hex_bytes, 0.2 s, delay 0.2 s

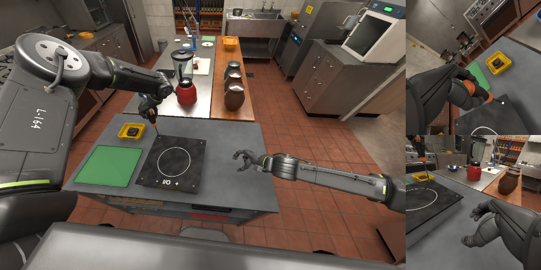R 153 549 273, -52 85 -5, -11 -1 99, 44, tips 13 11 105, 20 68 105, 6 68 105, -8 34 55, -18 33 50. L -253 460 479, 0 100 0, 100 0 -1, 25, tips 14 -19 104, 21 -57 105, 5 -58 105, -9 -36 47, -18 -35 43. Base. Head 6 51. Camera 722, 0 78 62, 100 0 0

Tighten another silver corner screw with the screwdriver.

80080080080080080073D8008008008008008008008008008008008008008008007FD80083B800800800DF77F2802803800800800800800800800800800800800800800800800800800
